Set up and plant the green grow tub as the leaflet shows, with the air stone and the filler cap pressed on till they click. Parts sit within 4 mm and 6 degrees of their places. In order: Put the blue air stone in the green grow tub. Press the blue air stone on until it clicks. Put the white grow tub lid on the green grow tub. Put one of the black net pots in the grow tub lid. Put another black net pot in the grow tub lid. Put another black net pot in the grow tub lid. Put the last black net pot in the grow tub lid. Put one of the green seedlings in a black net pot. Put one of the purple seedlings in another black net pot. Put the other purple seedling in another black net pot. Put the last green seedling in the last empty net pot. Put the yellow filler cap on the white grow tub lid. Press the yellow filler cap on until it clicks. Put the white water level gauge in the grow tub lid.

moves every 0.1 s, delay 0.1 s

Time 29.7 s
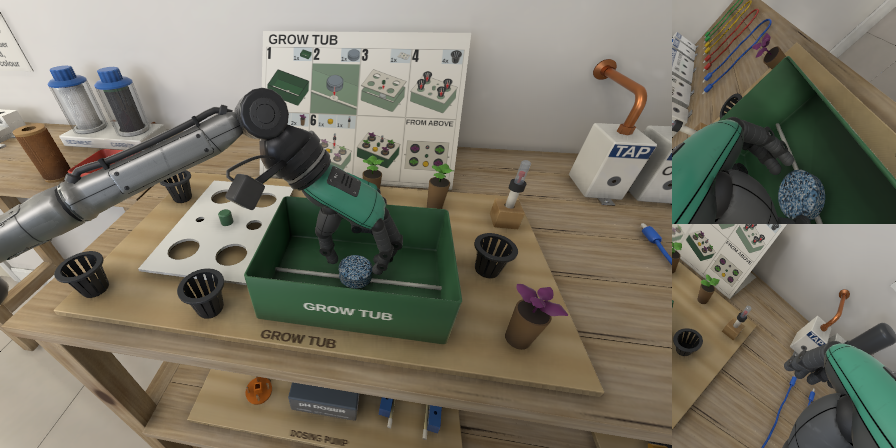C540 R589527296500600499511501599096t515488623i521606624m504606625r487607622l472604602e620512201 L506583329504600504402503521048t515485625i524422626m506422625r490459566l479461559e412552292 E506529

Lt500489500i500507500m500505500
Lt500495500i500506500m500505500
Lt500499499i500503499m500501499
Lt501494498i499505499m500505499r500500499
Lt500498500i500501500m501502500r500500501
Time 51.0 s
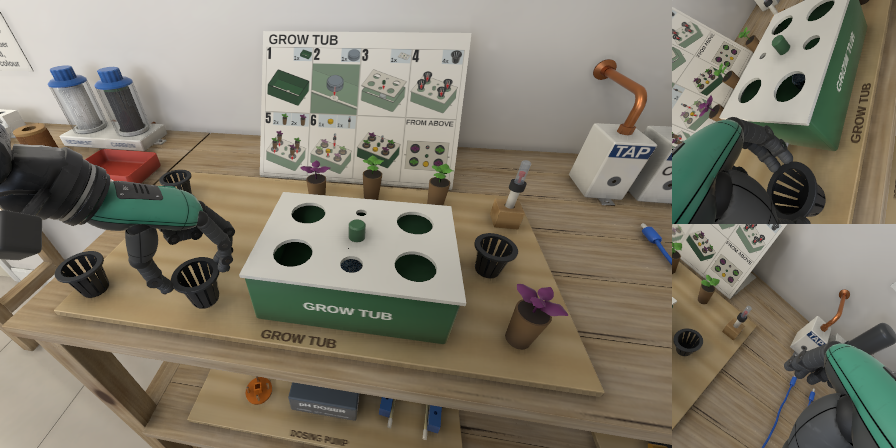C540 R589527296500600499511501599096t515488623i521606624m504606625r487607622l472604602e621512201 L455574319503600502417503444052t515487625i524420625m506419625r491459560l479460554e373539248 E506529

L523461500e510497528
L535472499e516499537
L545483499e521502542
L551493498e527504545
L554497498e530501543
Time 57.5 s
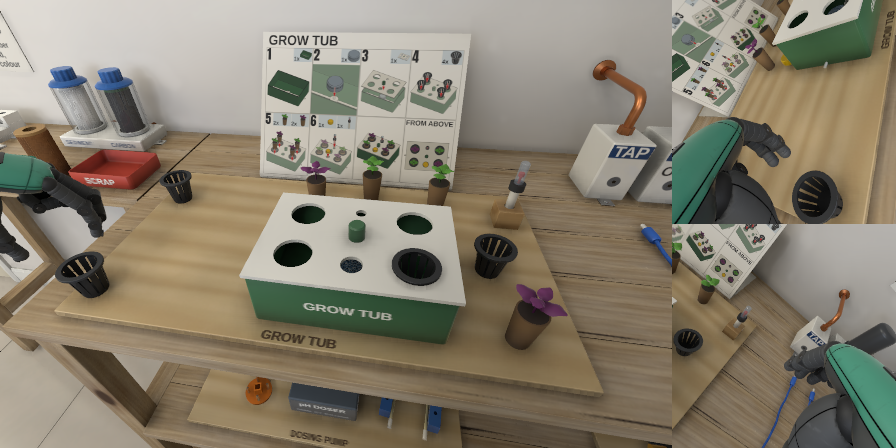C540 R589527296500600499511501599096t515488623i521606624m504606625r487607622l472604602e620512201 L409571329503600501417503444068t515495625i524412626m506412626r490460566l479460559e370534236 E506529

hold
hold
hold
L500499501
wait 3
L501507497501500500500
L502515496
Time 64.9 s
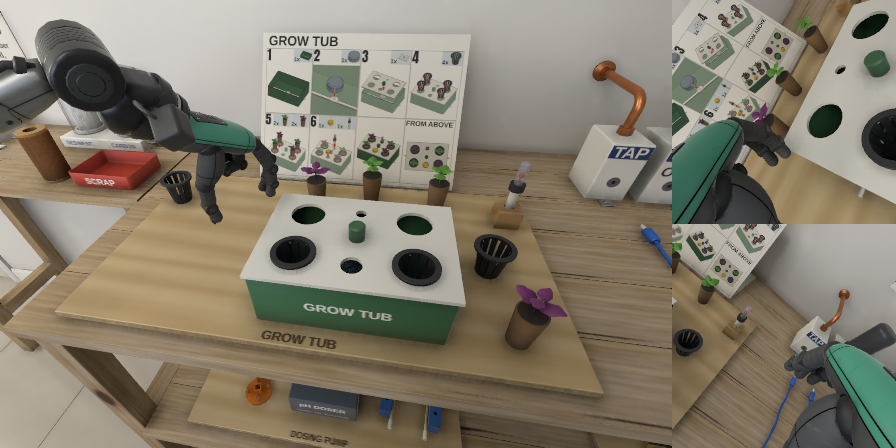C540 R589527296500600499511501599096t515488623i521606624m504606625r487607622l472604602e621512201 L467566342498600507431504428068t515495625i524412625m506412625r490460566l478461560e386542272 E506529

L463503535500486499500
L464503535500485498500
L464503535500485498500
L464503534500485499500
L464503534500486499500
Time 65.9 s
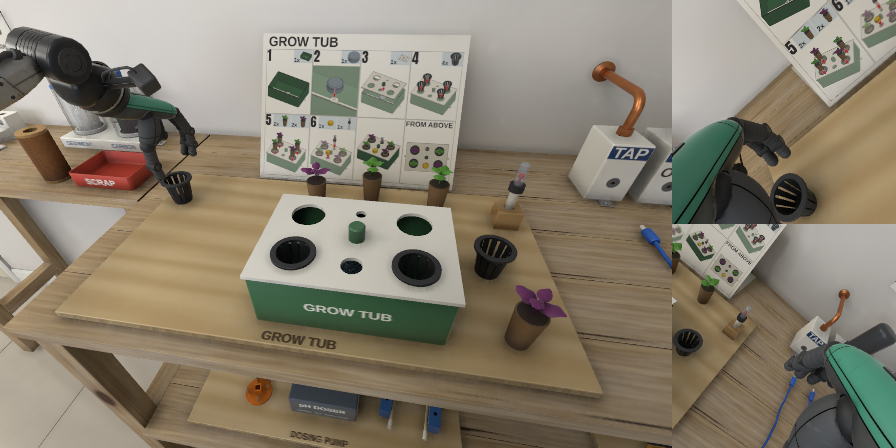C540 R589527296500600499511501599096t515488623i521606624m504606625r487607622l472604602e621512201 L427571381501600503476503403068t515495625i524412625m506412625r490460566l478461560e391543278 E506529

L484501516501496500500
L492499508501498500500
hold
hold
hold
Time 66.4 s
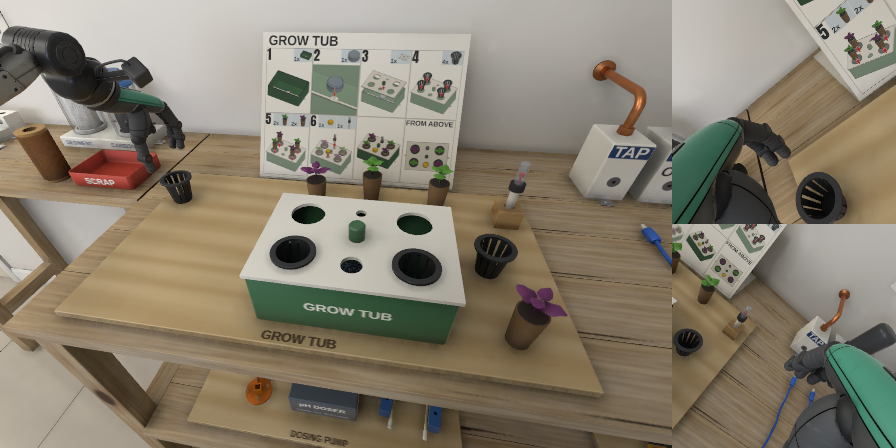C540 R589527296500600499511501599096t515488623i521606624m504606625r487607622l472604602e621512201 L421571387501600503481504402068t515495625i524412625m506412625r490460566l478461560e394542282 E506529

L503508499
L505516498
L504520497500501501500
L502520498t500498500i500503500m500503500
L501519499t500496500i500506500m500505500
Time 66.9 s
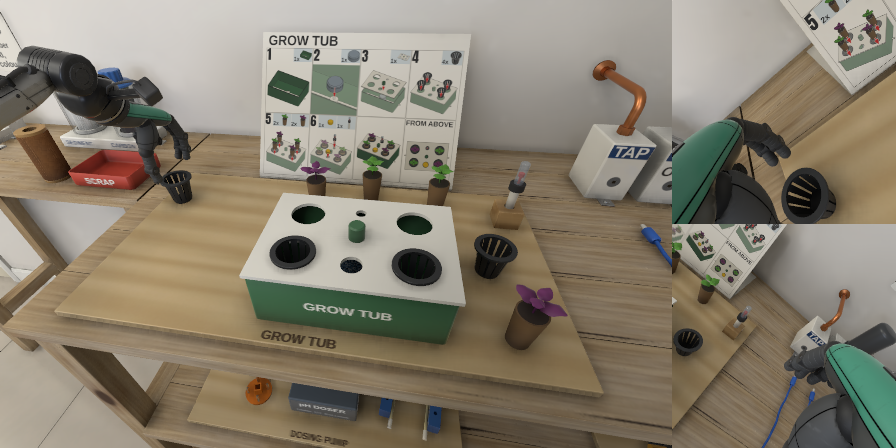C540 R589527296500600499511501599096t515488623i521606624m504606625r487607622l472604602e621512201 L422578386500600504480504402068t515495625i524412625m506412625r490460566l478461560e394544281 E506529

L501515500
L500508500t500496500i500505500m500505500
Lt500497500i500505500m500505500
Lt500496500i500505500m500505500
Lt500496500i500505500m500505500
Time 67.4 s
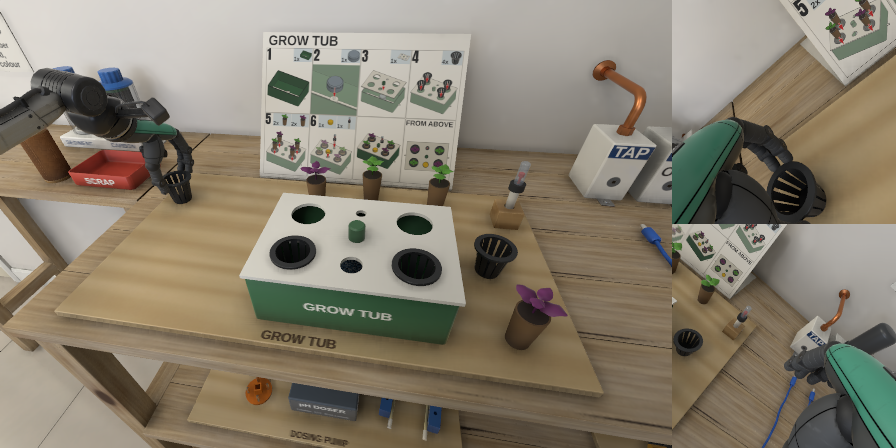C540 R589527296500600499511501599096t515488623i521606624m504606625r487607622l472604602e621512201 L422583386500600504480504402055t515490625i524420625m506419625r490460566l478461560e393546280 E506529

Lt500501500i500499500m500505500
Lt500497500i500501500m501500500
Lt500493500i499502500m500501500r500500498l501500498
Lr500500497
L501498499i500504500m500503500l501500497
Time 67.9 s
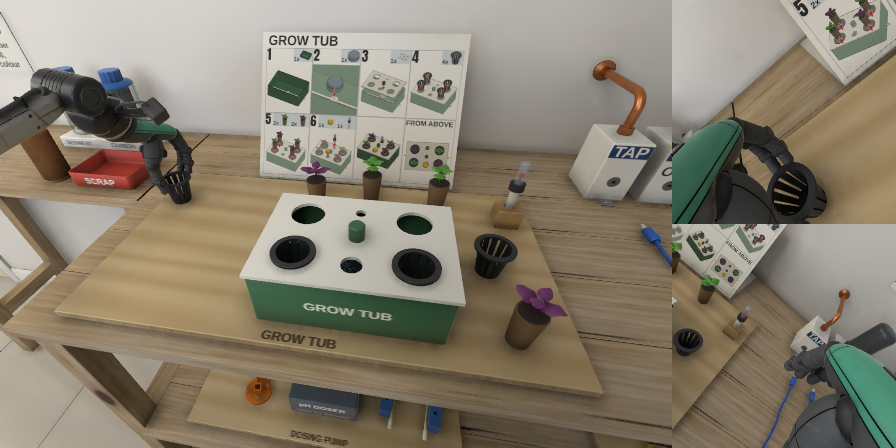C540 R589527296500600499511501599096t515488623i521606624m504606625r487607622l472604602e621512201 L422583386500600504480504402053t515489625i524421625m506421625r490460565l479461559e393546280 E506529

L503491498m500503499r500500497
L506483496r500500497l500500498
L516476490l500500498
L527473483500501500500
L536474477500502500500t501494499r499499498l500499499e495491496
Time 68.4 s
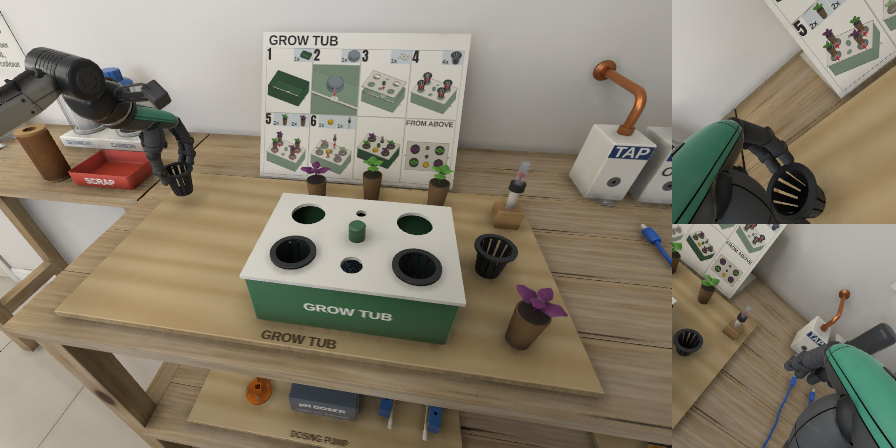C540 R589527296500600499511501599096t515488623i521606624m504606625r487607622l472604602e621512201 L426577384500600504480504402052t515489625i524422626m506421625r490460561l479461555e393545280 E506529

L540478474e496491497
L543482473500502500500
L544485472
L544486472499502500500
L544486472499502500500
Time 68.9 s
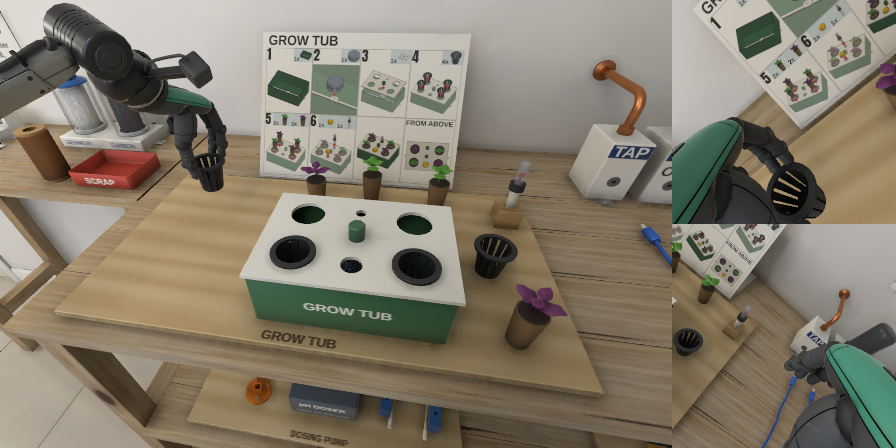C540 R589527296500600499511501599096t515488623i521606624m504606625r487607622l472604602e621512201 L449565369500600505477504403052t515489624i524422626m506421625r490459559l479460554e391541279 E506529

L545486472499502499500
L545487472500502499500e511493510
L545488471500502500500e512492511
L544488471500502500500
L543491472499502500500
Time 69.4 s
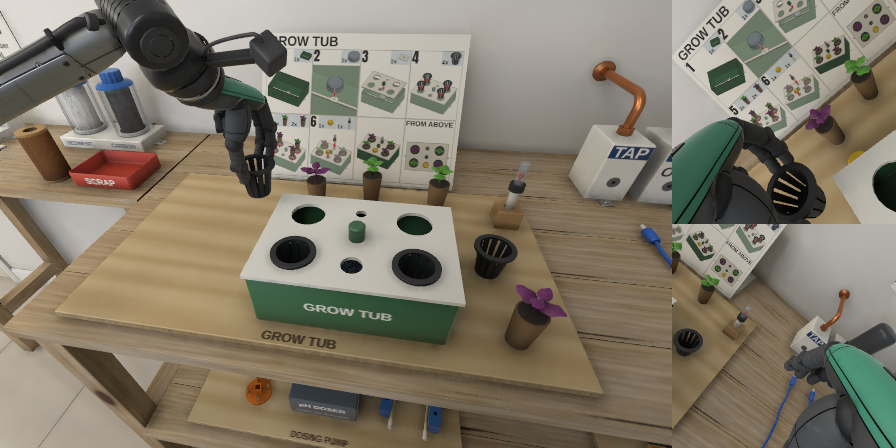C540 R589527296500600499511501599096t515488623i521606624m504606625r487607622l472604602e621512201 L473558353500600505474505404052t515489624i524422626m506421625r490459559l479460554e396538283 E506529

L540494475
L530501481
L519505488500501500500
L509505494
hold
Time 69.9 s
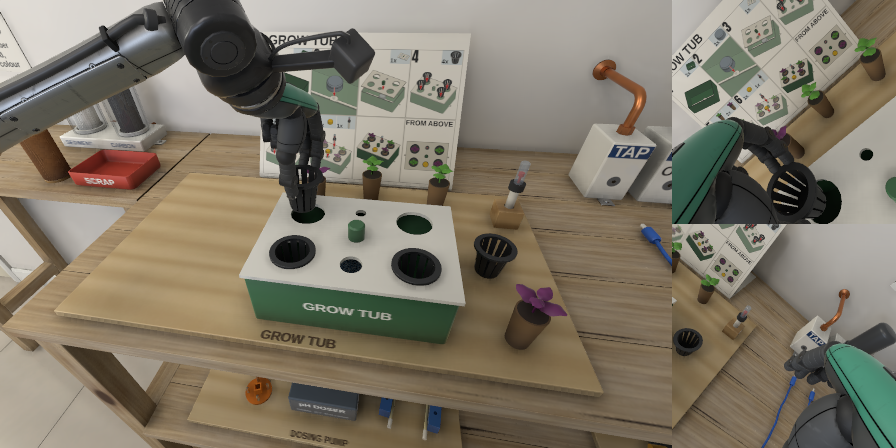C540 R589527296500600499511501599096t515488623i521606624m504606625r487607622l472604602e620512201 L489557343500600504472504404052t515489624i524422626m506421625r490459559l479460554e404538289 E506529

hold
hold
L501503500499500499500
L502506500499500498500
L501511500500500498500
L500514500
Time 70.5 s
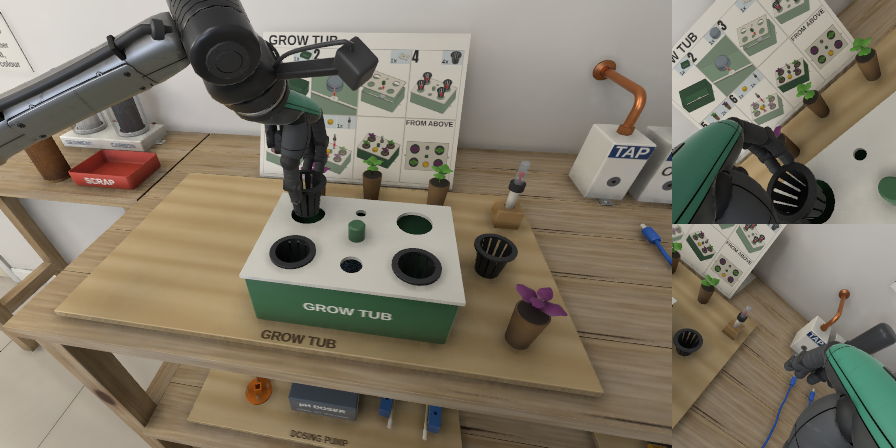C540 R589527296500600499511501599096t515488623i521606624m504606625r487607622l472604602e620512201 L489559343502600503472504404052t515489624i524422626m506421625r490459559l479460554e404539289 E506529

L500516500e496503497
L500516500
L500513500
L500511499t500496500i499502500m500502500l500500499
L500506500t500499500i500501500m500501500l500500499
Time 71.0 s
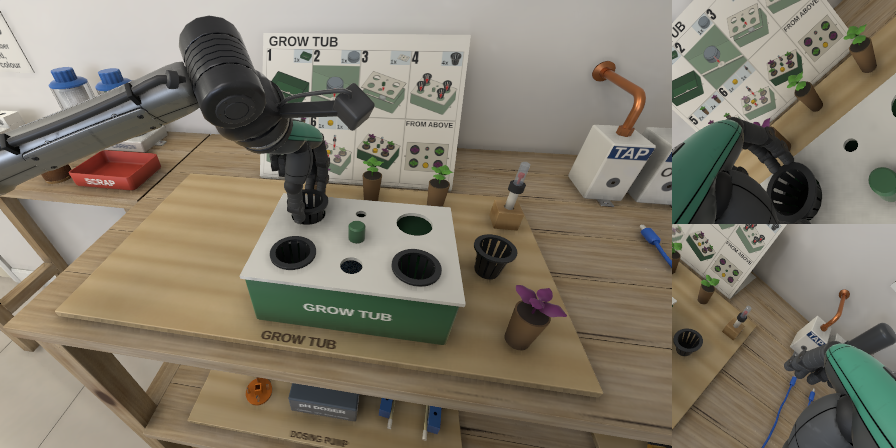C540 R589527296500600499511501599096t515488623i521606624m504606625r487607622l472604602e621512201 L490567343502600504472504404052t515489624i524422626m506421625r490459559l479460554e403542288 E506529

L500504500t500501500i500499500m500499500l500500501
Lt500501500i500499500m500499500l500500501
Lt500502500i500498500m500498500
Lt500502500i500497500m500497500
Lt500505500i500493500m500493500r500500501l501500501
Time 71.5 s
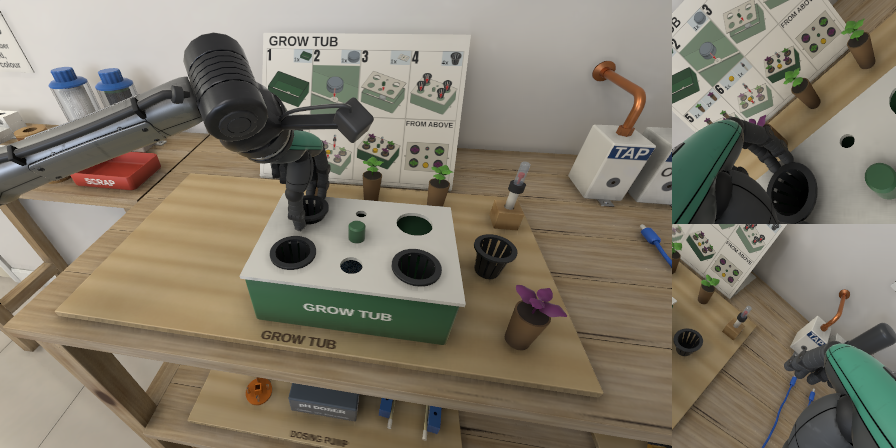C540 R589527296500600499511501599096t515488623i521606624m504606625r487607622l472604602e621512201 L490570343503600504472504404055t515491624i524420626m506420625r490459559l478460554e403543288 E506529

Li500492500m500493500r500500503l501501502
Lt500503500r500500504l501501503
Ll501501503
Lm500499500r500500502
Lt500499500r500500502l500500502
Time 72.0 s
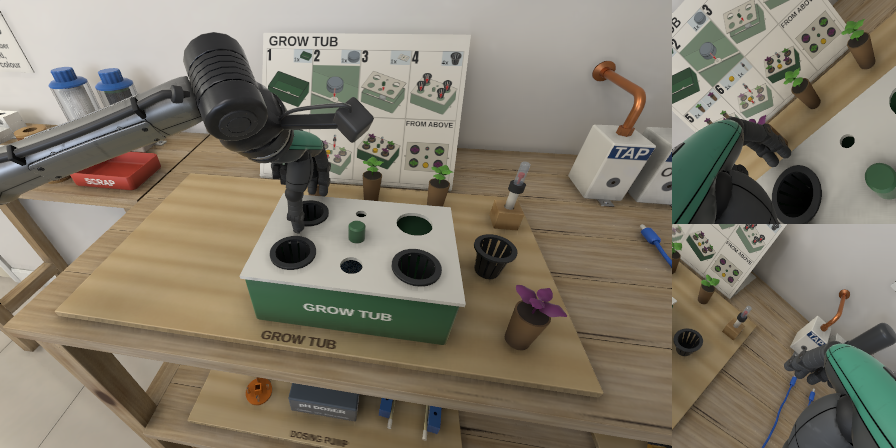C540 R589527296500600499511501599096t515488623i521606624m504606625r487607622l472604602e621512201 L490569343502600504472504404068t515495624i524412626m506412625r490459563l479461558e403543288 E506529

Rr500499500 Lt500499500r500500502
Ri501500500m501500500r500480501l501492504
Ri502500500m502500500r501448487l503463506 Lr500501501
Ri502500500r502438457l507439486
Rr502459447l506447460
Rr502487462l504474456
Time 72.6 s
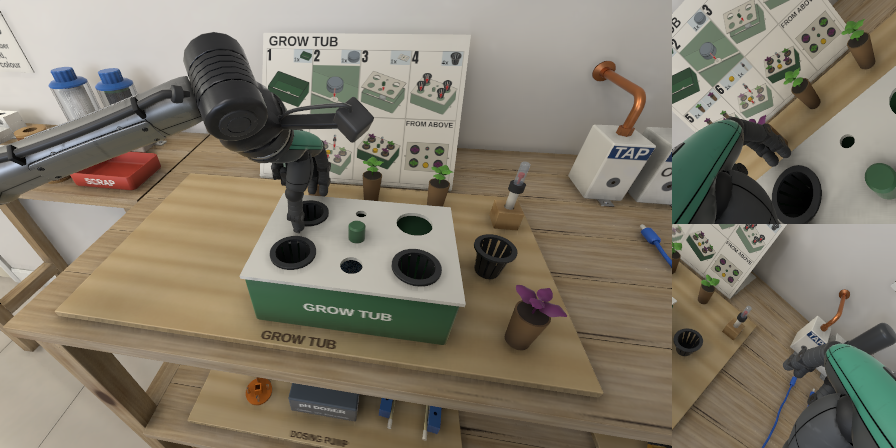C540 R589527296500600499511501599096t515488623i523605624m506606625r489544593l477551599e621512201 L490569343502600504472504404068t515495624i524412626m506412625r490460566l478461559e403543288 E506529

Rr501499488l500497474
Rr500500498l500500492
R499501501r500500497l501500495 L499498499
R495505505500499500500l501500496 L494493499
R491511510500497500500t500503501i500494501m500497500l500501497 L487486498
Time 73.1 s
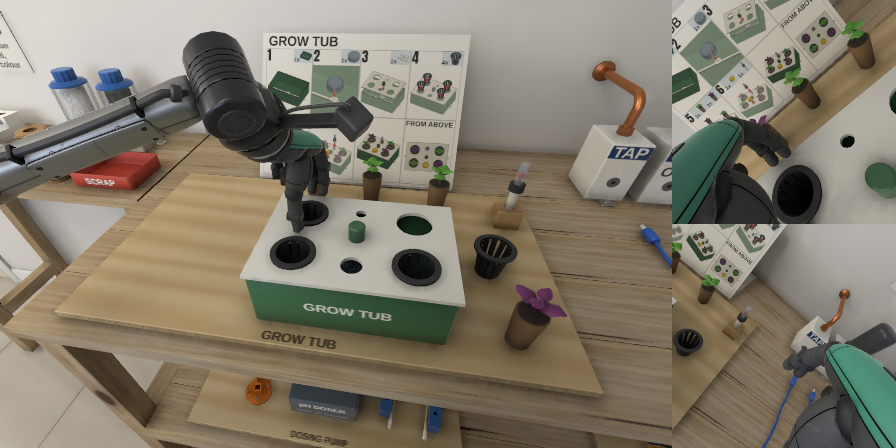C540 R589528297500600499511501599096t515488623i523606624m506606625r490540568l479538561e620512201 L489569343502600504472504404068t515495624i524412626m506412625r490460566l478461559e402542288 E506529

R484518518501495500500t500508501i500489501m500492500 L476482495
R479524524501493500500t500512501i501486501m500488500 L465481493499500501500
R476528527501491500500t500512500i501489500m500488500 L457481492
R475530528501489501500t500509500i500496500m500490500 L454482492
R474530529502488501500i500498500m500495500 L453483491499500500500
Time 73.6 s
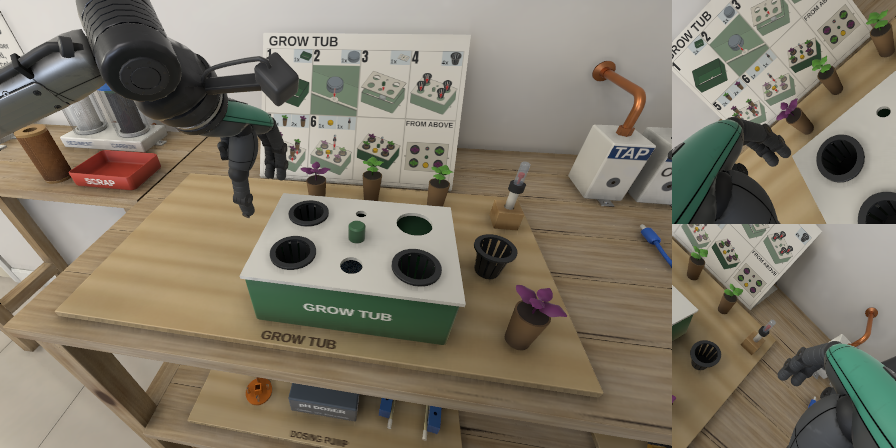C540 R579540308501600500498500600075t515501624i524589626m506593625r490540566l479539560e619507208 L473560340502600504472504404068t515495624i524412626m506412625r490460566l478461559e393540280 E506529

R474530529502488501500t500504500i500498500m500499500 L453484491498500501500
R475531529502488501500t500508500i500495500m500498500r500500498l500500499 L453485491
R475531529502488501500t500501500i500499500m500499500r500500499l501500500 L453486491
R475531529502488501500t500498500i500501500r500500501 L453485491499500500500
R476532528502489501500r500500501l500500501 L453485491498500501500
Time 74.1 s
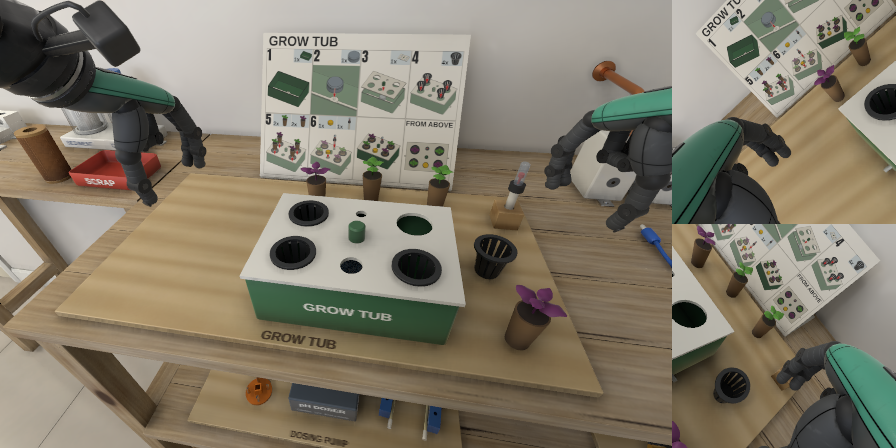C540 R567555322500600501478499598063t515509624i524586626m506589625r490540565l479539559e615499224 L450552336501600502472503404068t515495624i524412626m506412625r490460566l478461559e379537263 E506529

R478532526502490501500 L453485491
R481530522502492501500 L453485492
R487525515502495501500 L455485492
R493518509 L459487492
R497509504501499500500 L469490493499499501500
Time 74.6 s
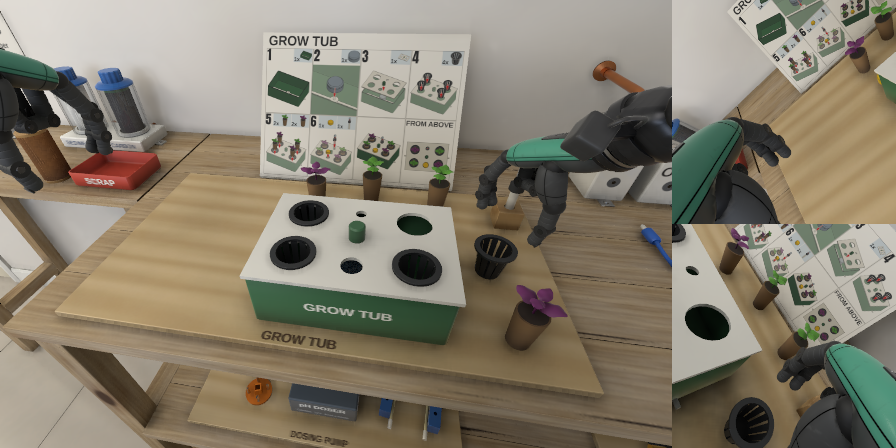C540 R557572334499600503462497593068t515505624i524588626m506589625r490540566l478539560e609498241 L423544331500600501472501404068t515495624i524412626m506412625r490460566l478461559e373535246 E506529

R499503501 L479493495
L489496498
hold
hold
hold
hold
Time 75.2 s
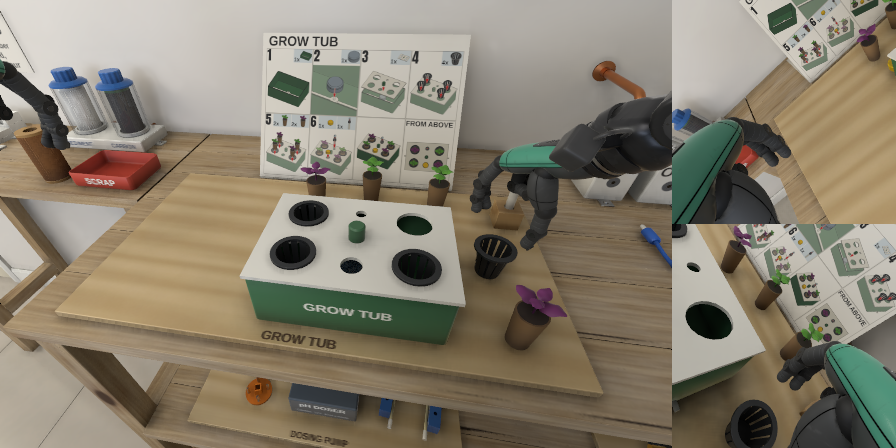C540 R556573335499600503462497592068t515505624i524588626m506589625r490540566l478539560e608498243 L415541330500600500472500404068t515495624i524412626m506412625r490460566l478461559e371534241 E506529

hold
R501499499
hold
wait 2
R500507498
R501515497
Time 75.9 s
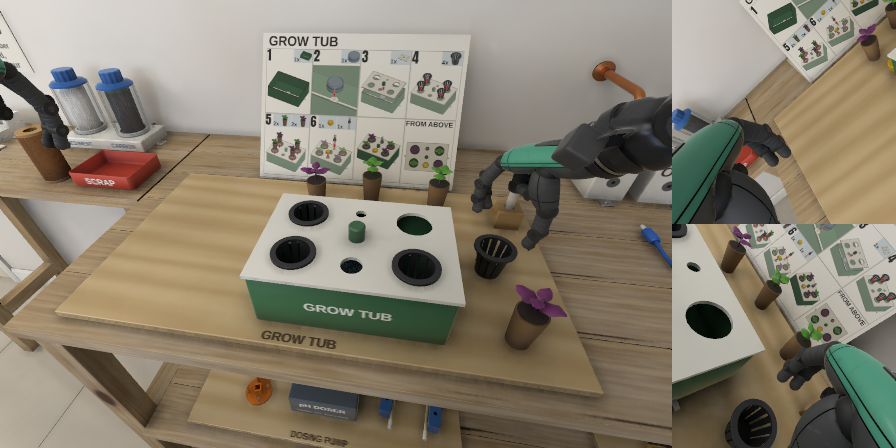C540 R556573335499600503462497592068t515505624i524588626m506589625r490540566l478539560e609498243 L415541330500600500472500404068t515495624i524412626m506412625r490460566l478461559e371534242 E506529

R501519497
R500519499t500503500i500498500m501497500
R500517499t500505500i500496500m501495500
R500513499t500505500i500496500m500495500
R500507500500500501500t500505500i500496500m500495500
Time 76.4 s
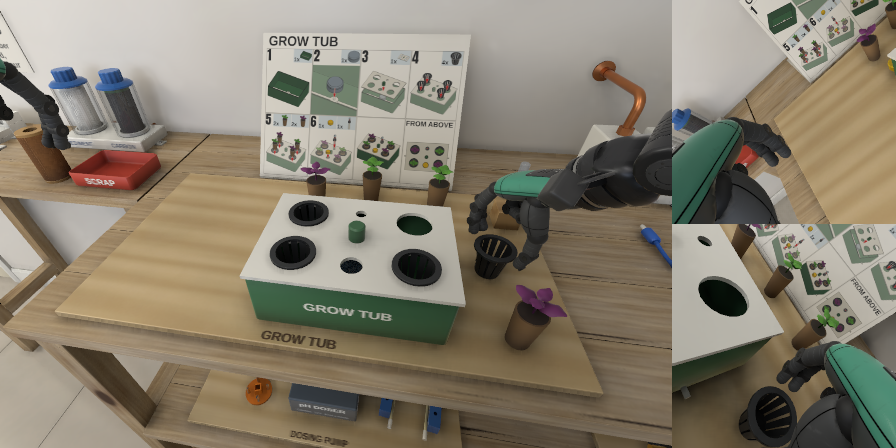C540 R556583334499600503462497592061t515509624i524585626m507585625r490540566l478539560e608499245 L415541330500600500472500404068t515495624i524412626m506412625r490460566l478461559e371534241 E506529

R500503500t500505500i500495500m500495500
Ri500495500m500495500
Rt500504500i500495500m500495500
Rt500502500i500499500m500499500
Rt500506500i500499500m500498500r500501498l501500498
Rm500499499r500500497
Rt500507499i499497499m500497499r500500497l501500497
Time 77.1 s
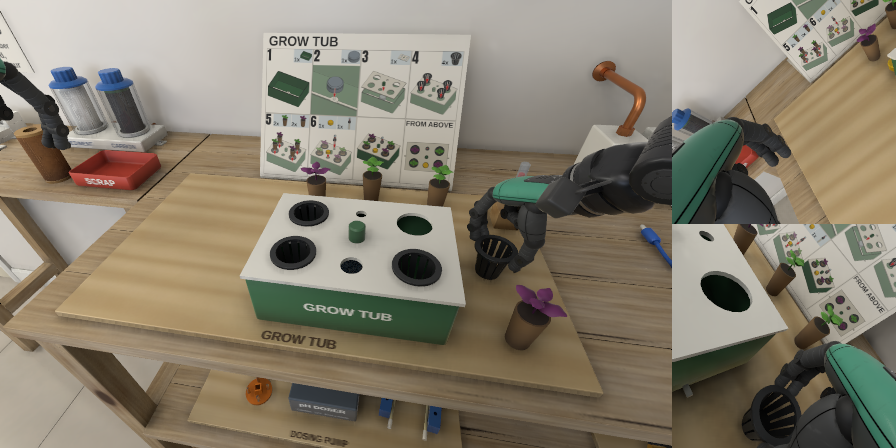C540 R556584334498600503462496592053t515512625i524580626m506580626r490540566l479539560e608500246 L415541330500600500472500404068t515495624i524412626m506412625r490460566l478461559e371534242 E506529

R500498500r500500497
R500491500r500500497l500500498
R499482500i500497500r500500497l500500498
R497472499
R495464500r500501498l500501498
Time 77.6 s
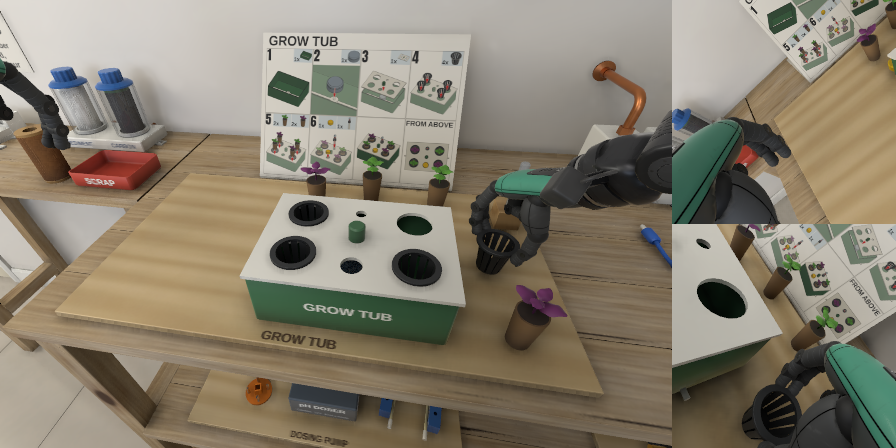C540 R556580334498600503462496592052t515513624i524580625m506580625r490540561l479539556e608499245 L415541330500600500472500404068t515495624i524412626m506412625r490460566l478461559e371534241 E506529

R491461500
R486462500
R481468501
R476474501
R469482501e486491511
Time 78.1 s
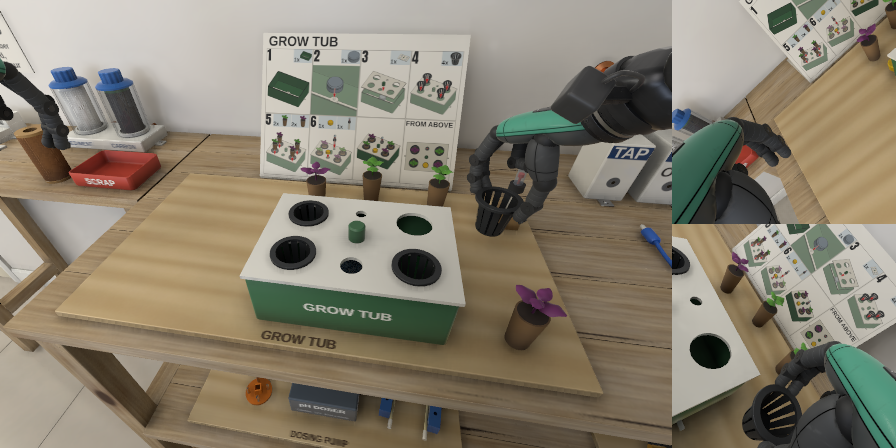C540 R550562335498600503462496592052t515513624i524580625m506580625r491541559l479540554e607495242 L415541330499600500473500404068t515495624i524412626m506412625r490460566l478461559e371534242 E506529

R464488501e487497516
R460494502e487502522
R460499502e488506525
R469505501e493509521
R482509501e497510515
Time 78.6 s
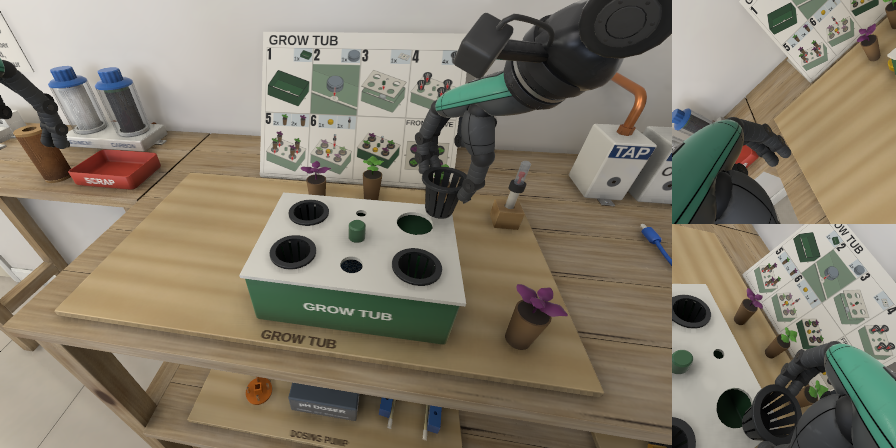C540 R533556335498600503462497592052t515513624i524580625m506580625r491541559l479540554e600493251 L415541330499600500472500404068t515495624i524412626m506412625r490460566l478461559e371534242 E506529

R493507500500499501500
hold
hold
hold
R499504501501500499500e500503503
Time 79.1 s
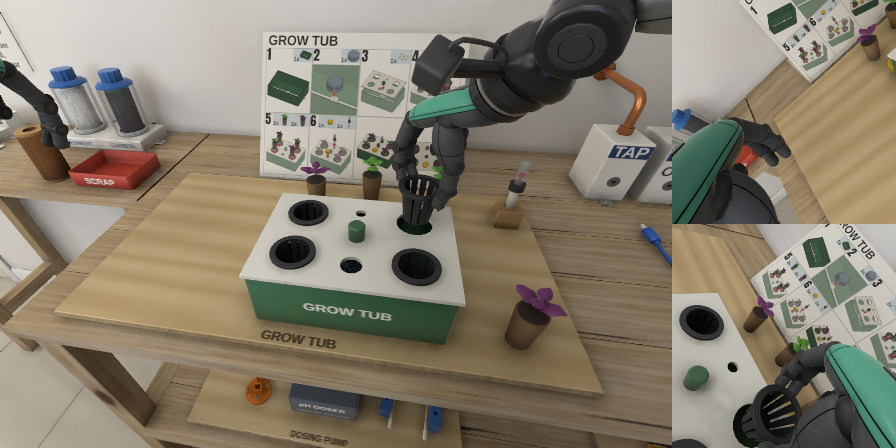C540 R526558336498600503461496592052t515513624i524580625m506580625r491541559l479540554e599496255 L415541330499600500472500404068t515495624i524412626m506412625r490460566l478461559e371534242 E506529

R499509501e500506505
R500513501500500499500e503511507
R501515501e505513507
R501516500e506515507
R500516499e504512506
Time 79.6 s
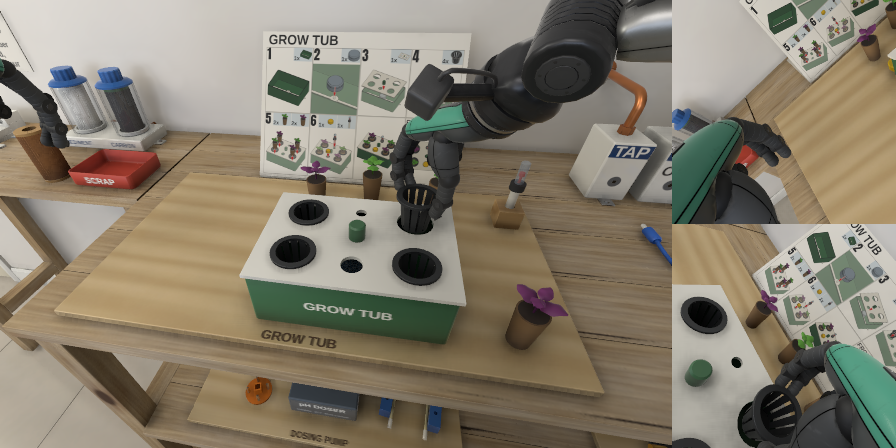C540 R526563336499600503461497592052t515513624i524580625m506580625r491541559l479540554e600500258 L415541330500600500472500404068t515495624i524412626m506412625r490460566l478461559e371534241 E506529

R500514499t501506500r499501500e501507504
R500510500t501504500i500498500e500503502
R500507500t500501500i500499500m500499500r500500499e500503502
R500504500t499500500i500501500m500501500r501499500
Rt500499500m500502500
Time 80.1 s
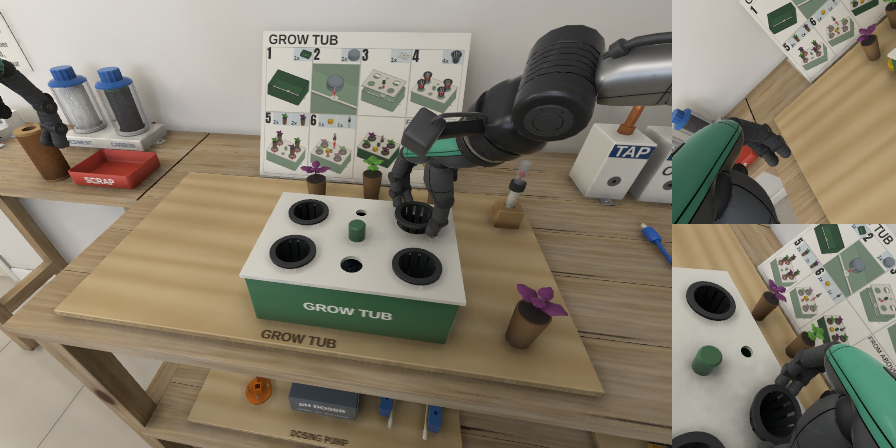C540 R526570336499600504461497592052t515513624i524580625m506580625r490542559l479540554e601504260 L415541329500600500472500404068t515495624i524412626m506412625r490460566l478461559e371534241 E506529

Rt500498500i500502500m500502500
Rt500497500i500503500m500503500
Rt500494500i500506500m500506500r500500501l500500501
Ri500506500m500506500r499500502l500499502
Rt500496500r499498503l501498503
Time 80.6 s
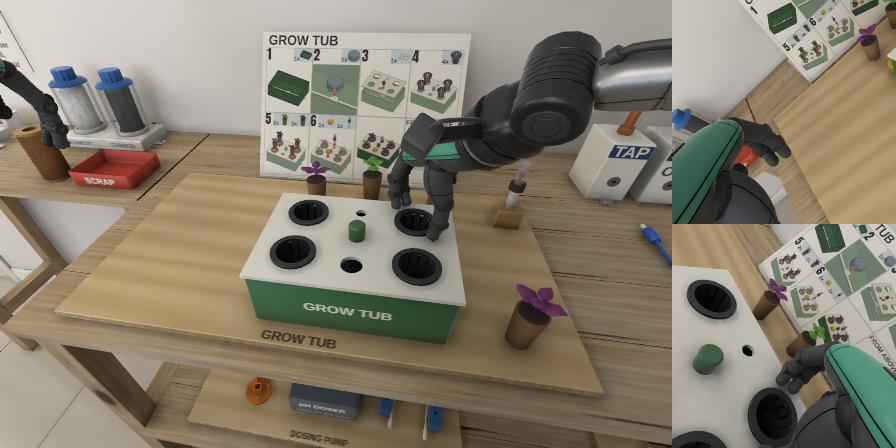C540 R526571336499600504461496592060t515509624i524584625m507584625r491541559l479540554e601504260 L415541330500600500472500404068t515495624i524412626m506412625r490460566l478461559e371534242 E506529

Rr500498503l501498503
Rr500500502
R500498500r500500502l500500502
R500492500
R500483499r500500502
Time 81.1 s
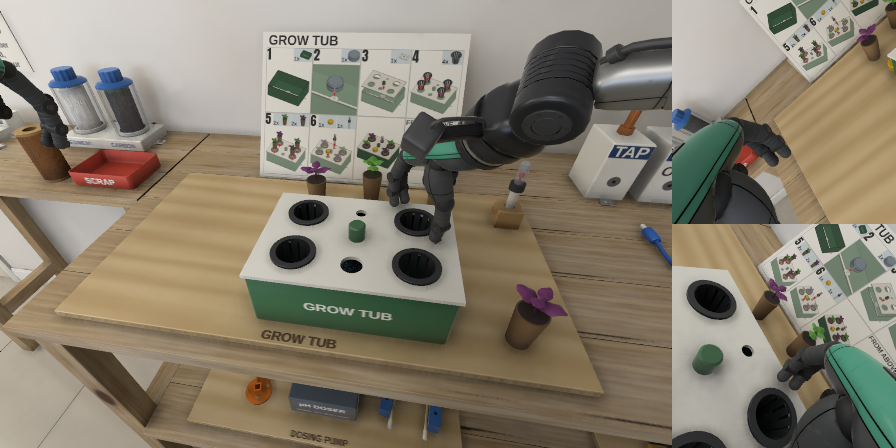C540 R526570336499600504461497592068t515505624i524588625m507588625r490539564l479538558e601504260 L415541330500600500472500404068t515495624i524412626m506412625r490460566l478461559e371534242 E506529

R500474499l500501501
R500469499r500501501
R500473499r500501501
R500480500
R500490500
